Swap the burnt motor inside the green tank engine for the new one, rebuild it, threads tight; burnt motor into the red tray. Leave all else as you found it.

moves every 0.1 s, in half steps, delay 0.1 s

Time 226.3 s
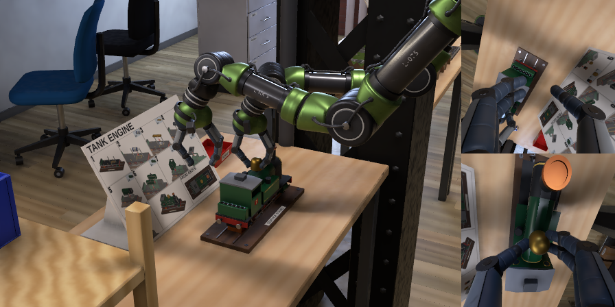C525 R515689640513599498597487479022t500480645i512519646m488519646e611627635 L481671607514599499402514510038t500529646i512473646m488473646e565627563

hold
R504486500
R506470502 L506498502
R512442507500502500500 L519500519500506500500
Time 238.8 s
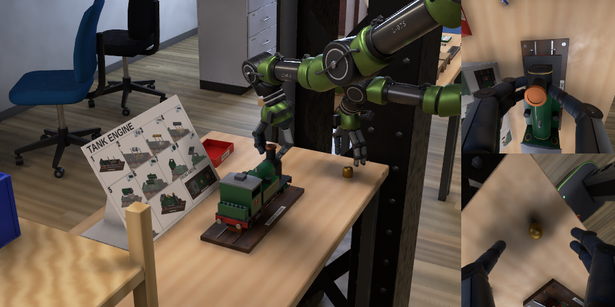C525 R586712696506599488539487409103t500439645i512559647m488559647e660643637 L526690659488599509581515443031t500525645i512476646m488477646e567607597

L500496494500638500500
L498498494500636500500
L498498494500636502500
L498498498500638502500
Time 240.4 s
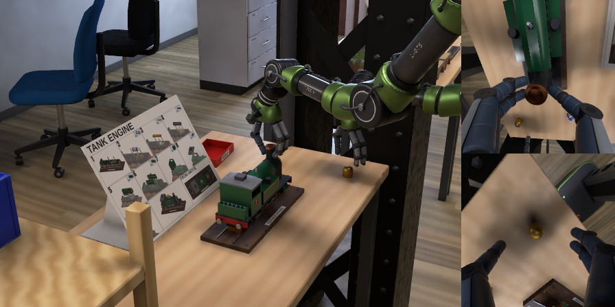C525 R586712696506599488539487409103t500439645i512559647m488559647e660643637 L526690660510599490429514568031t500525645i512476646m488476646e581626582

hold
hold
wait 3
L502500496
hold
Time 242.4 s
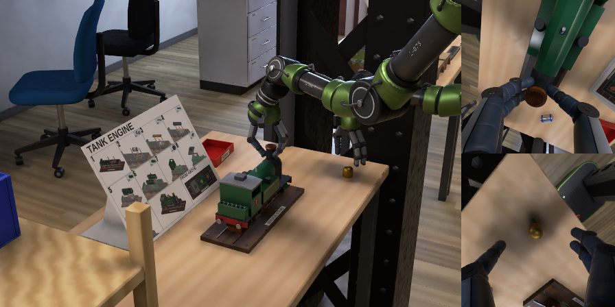C525 R586712696506599488539487409103t500439645i512559647m488559647e660643637 L525690659515599499402515513018t500519645i512485646m488482646e581625584

L502496496498364500500i500509497
L502496496500364500500m500513496
L504496496500364500500
L504496496498362500500
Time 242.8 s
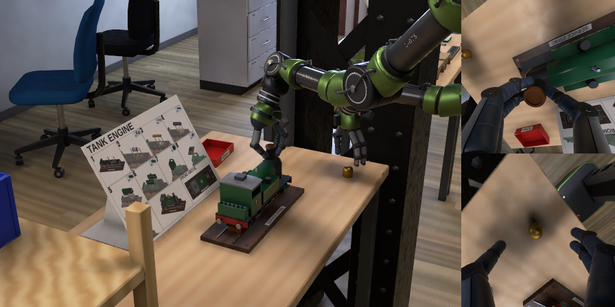C525 R586712696506599488539487409103t500439645i512559647m488559647e660643637 L525690659511599510424515437017t500518644i512485646m488482646e578619591

L504496498498362498500
L504496498498362498500
L502496498498364498500
L502496498500364498500
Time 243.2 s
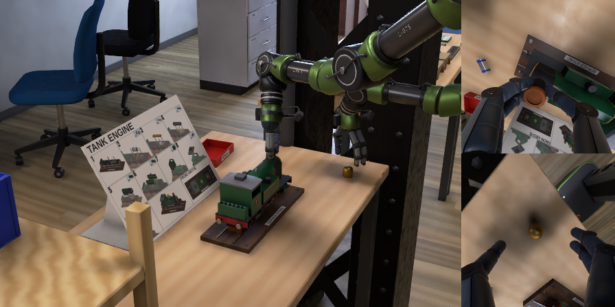C525 R586712696506599488539487409103t500439645i512559647m488559647e660643637 L526690659502599515485515402017t500518644i512485646m488483646e573610597

L502496498500364498500
L502496498500362498500
L502496498500362498500
L502496498502362498500
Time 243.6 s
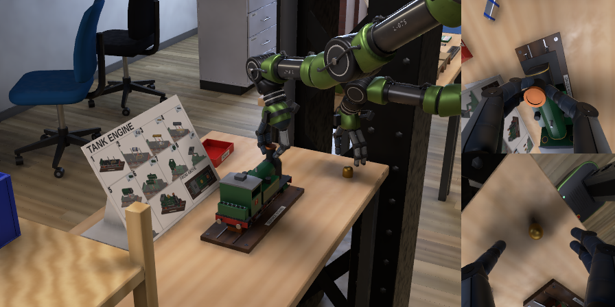C525 R587712697506599488539487409103t500439645i512559647m488559647e660643637 L526690659489599510569514429017t500518644i512485646m488483646e568606599

L500496498502362498500
L500496498502362498500
L500496498502362498500
L500498498504362498500
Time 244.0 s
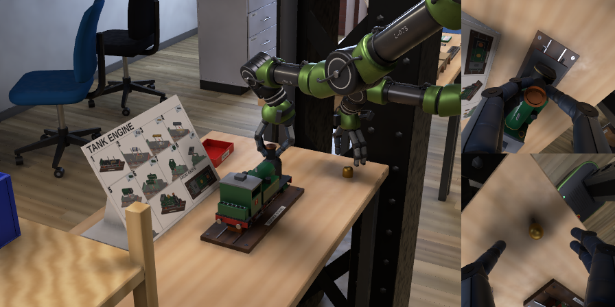C525 R586712697506599488539487409103t500439645i512559647m488559647e660643637 L526690660485599498599515503017t500518645i512485646m488483646e568611593

L500498498504362498500
L500498498504362498500
L498496498502362498500
L498498496502364500500
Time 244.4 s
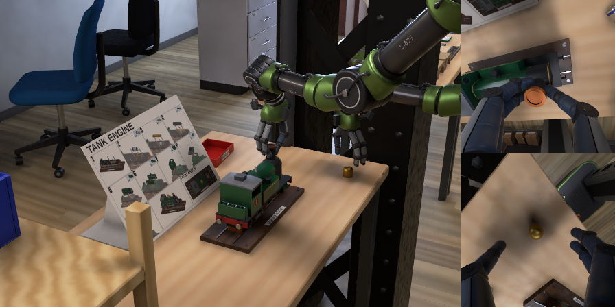C525 R586712697506599488539487409103t500439645i512559647m488559647e660643637 L526690660491599489564514575017t500518645i512485646m488483646e572619586

L500498496502364500500
L500498496502364502500
L500496496502370502500
L500496498504408502500
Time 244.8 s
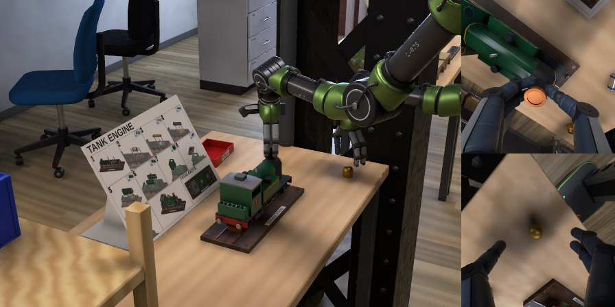C525 R586712697506599488539487409103t500439645i512559647m488559647e660643637 L525690660503599485489515598017t500518645i512486646m488483646e577625582

hold
hold
hold
hold
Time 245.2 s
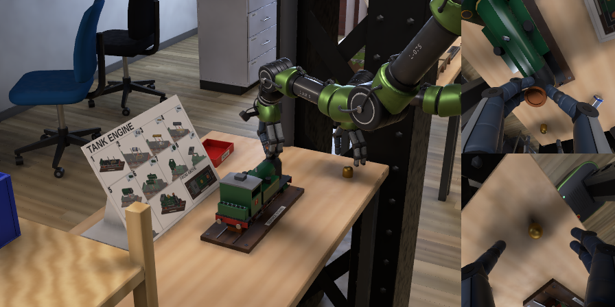C525 R586712696506599488539487409103t500439645i512559647m488559647e660643637 L525690660506599488460514591017t500518645i512486646m488483646e580626580

L504498498500504500500t500489496i500506498m500509496
L504498498500516500500t500496499i500502499m500503499
L504498498500554500500t500501500i500499500m500499500
L506498498500596500500t500502500i500498500m500498500
L506498498500626500500t500503500i500497500m500497500
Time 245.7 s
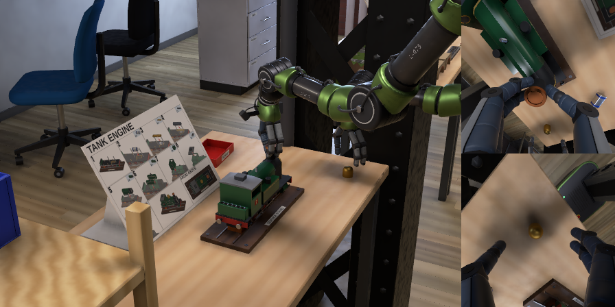C525 R586712696506599488539487409103t500439645i512559647m488559647e660643637 L525690660505599487470514594019t500519645i512485646m488482646e579626580

L506498498500638500500t500503500i500496500m500496500
L504496498502640500500t500504500i500494500m500495500
L504498496502640500500t500504500i500495500
L502498496502638498500t500501500
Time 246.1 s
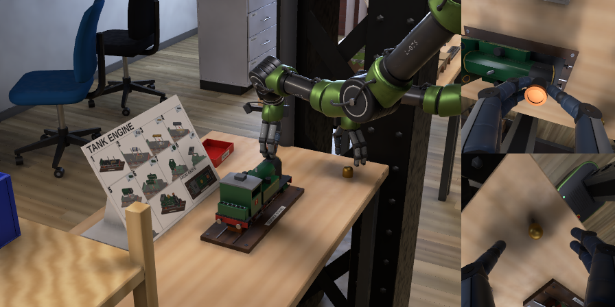C525 R586712696506599488539487409103t500439645i512559647m488559647e660643637 L526690660493599487546515588027t500524645i512480646m488478646e575622583

L504498496500638498500
L502496494500638498500
L504496494500638500500i500499500
L502496494500638500500
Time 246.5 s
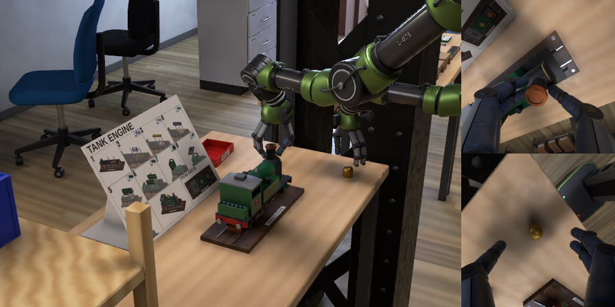C525 R586712696506599488539487409103t500439645i512559647m488559647e660643637 L526690659486599497596514524031t500525645i512477646m488476646e569615590

L502498494500638500500
L500496494500640500500
L500496492498640500500
L500496494498638500500
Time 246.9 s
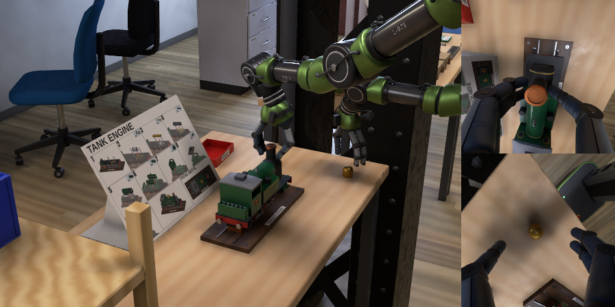C525 R586712696506599488539487409103t500439645i512559647m488559647e660643637 L526690659487599507588515454032t500525645i512476646m488476646e567607597

L500496494498638500500
L500498496500638502500
L498498494500640502500
L498498496500640502500
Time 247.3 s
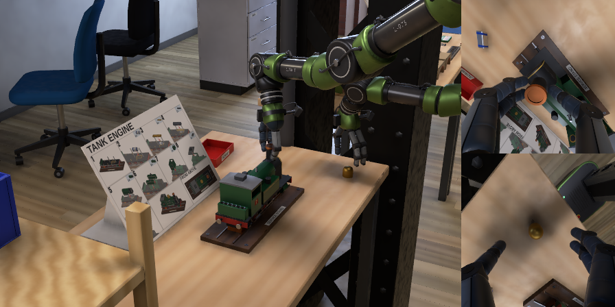C525 R586712697506599488539487409103t500439645i512559647m488559647e660643637 L526690659499599515514515402032t500525645i512476646m488476646e570607599

L498498498500638502500
L498498498500638502500
L500498500500638502500
L500498500500640502500
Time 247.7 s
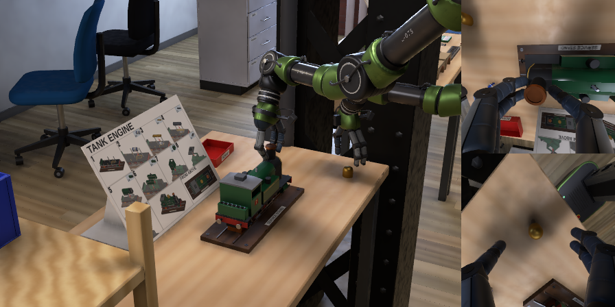C525 R586712696506599488539487409103t500439645i512559647m488559647e660643637 L525690659510599512436515424032t500525645i512476646m488476646e576615594

L500500500500640502500
L500500500502638502500
L502498500502638502500
L502498500502638502500
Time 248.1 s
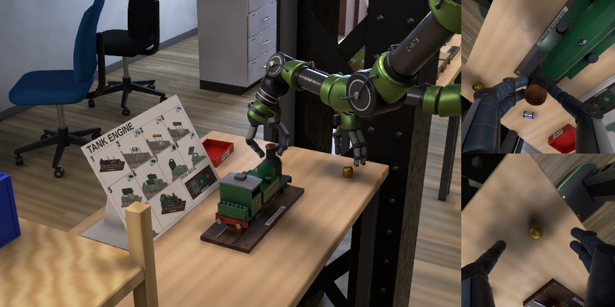C525 R586712696506599488539487409103t500439645i512559647m488559647e660643637 L525690659515599500401515498032t500525645i512476646m488476646e580622587

L502498500502630502500
L500498500504592502500
hold
hold
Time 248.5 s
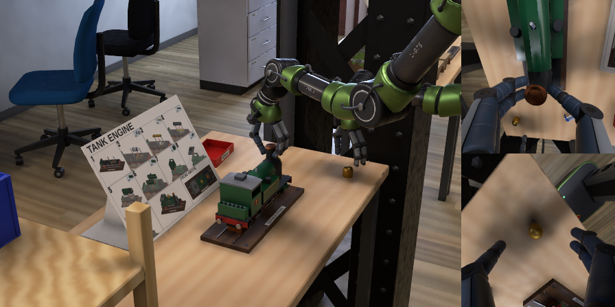C525 R586712696506599488539487409103t500439645i512559647m488559647e660643637 L525690660510599490427514567032t500525645i512476646m488476646e581626582

L500500496
hold
Lt500497500i500504500m500504500
L502498496498500500500t500490500i500511500m500510500
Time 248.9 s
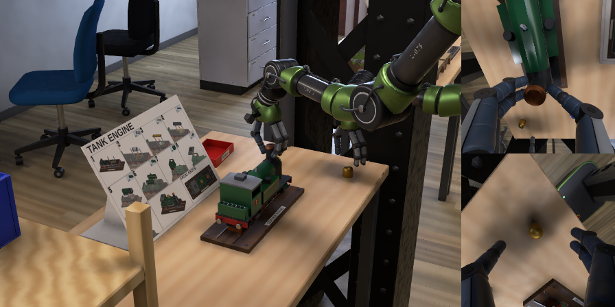C525 R586712696506599488539487409103t500439645i512559647m488559647e660643637 L525690660510599491431513571032t500525645i512476646m488476646e581626581

L502498496498498500500t500497499i500503499m500503499
L502498496t500499500i500502500m500502500
L502498496500494500500t500497499i500502499m500503499
L500498496500484500500t500490497i500507498m500508498
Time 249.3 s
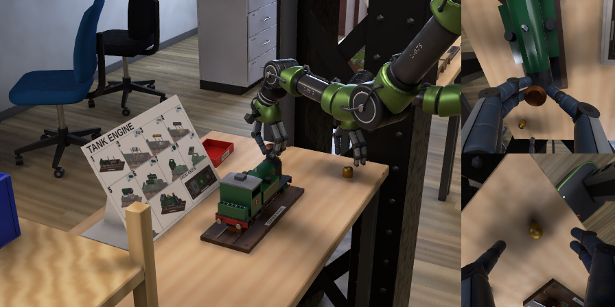C525 R586712696506599488539487409103t500439645i512559647m488559647e660643637 L525690660510599490431514571023t500521645i512481646m488481646e581626581

L500498496500468500500t500485495i500512497m500512497
L500498494500432500500t500484494i500511496m500512496
L500498494500398500500m500512496
L500498494500374500500
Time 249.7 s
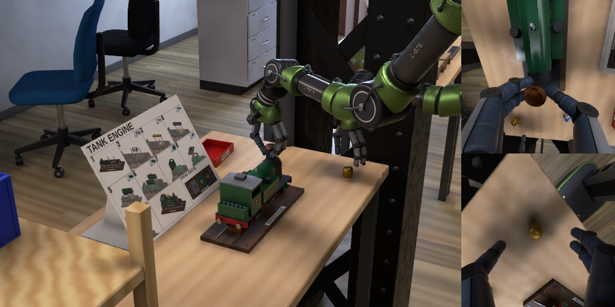C525 R586712697506599488539487409103t500439645i512559647m488559647e660643637 L525690659512599492419514557018t500518645i512484646m488483646e581626582

L502498494498366500500i500509497
L502498492498362500500
L502498492498362502500
L502498494498362502500
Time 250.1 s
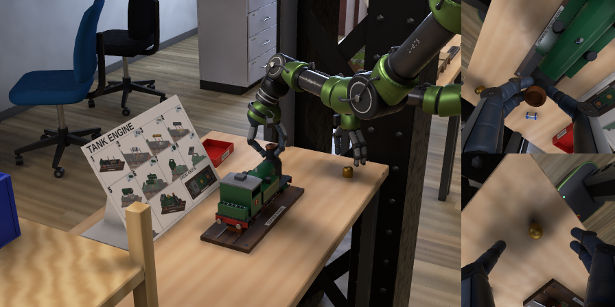C525 R586712696506599488539487409103t500439645i512559647m488559647e660643637 L525690659515599502403515483017t500518644i512484646m488483646e580622587

L502498494498364502500
L504498494498364500500
L504498494498364500500
L504498496500364500500
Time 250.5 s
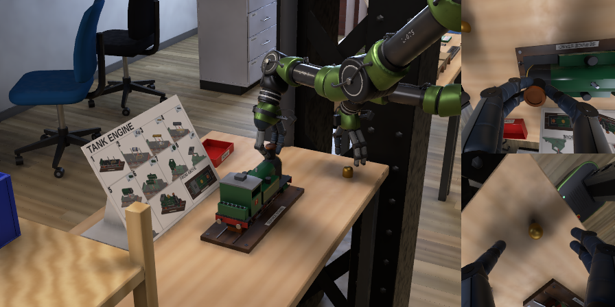C525 R586712696506599488539487409103t500439645i512559647m488559647e660643637 L526690659508599512447514417017t500518644i512484646m488483646e575614595

L504498496500364500500
L504498496500362500500
L502496496500362498500
L502498498500362498500
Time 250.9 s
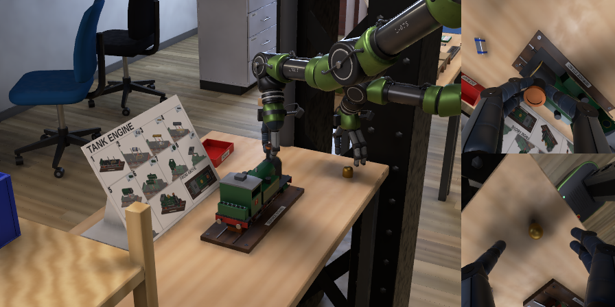C525 R586712697506599488539487409103t500439645i512559647m488559647e660643637 L526690659496599514525514404017t500518644i512484646m488483646e570607599

L502498498500362498500
L502498498500362498500
L502498498502362500500
L500498498502362500500
